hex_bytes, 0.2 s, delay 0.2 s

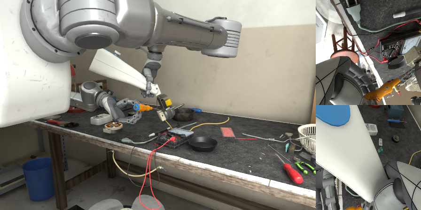R -45 170 976, 3 88 -47, -33 45 83, 4, tips 17 42 130, 25 66 133, 6 60 131, -10 67 129. L -75 217 906, 92 -25 -31, -16 -95 27, 18, tips 15 -31 133, 26 -63 135, 7 -67 134, -10 -65 131. Camera 389, 0 22 98, 100 1 0

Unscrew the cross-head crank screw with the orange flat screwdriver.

7FD8047FD7F27FC804FFF8008008008008008008008008008008008007D780889177091C7E5F8B800800800800800800800800800800800800
